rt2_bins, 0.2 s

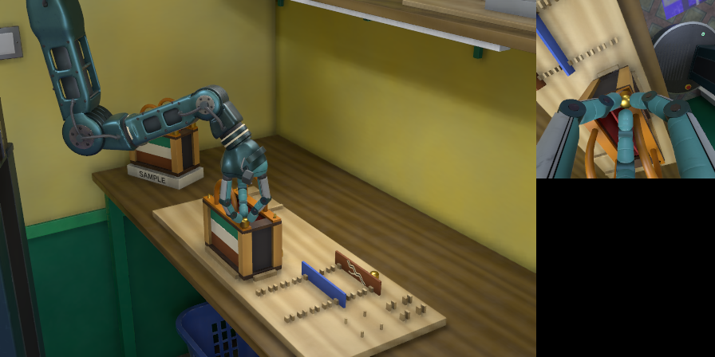R 432 -110 175, 0 0 -100, -87 50 0, 13, tips 0 -15 153, 13 7 153, -13 7 152. Base. Camera 332 -1420 813, 10 91 -39, 99 -12 -1

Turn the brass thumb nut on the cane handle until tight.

0 128 128 128 127 127 131 233 128 128 128 128 128 128 128 128 128 128 128 128
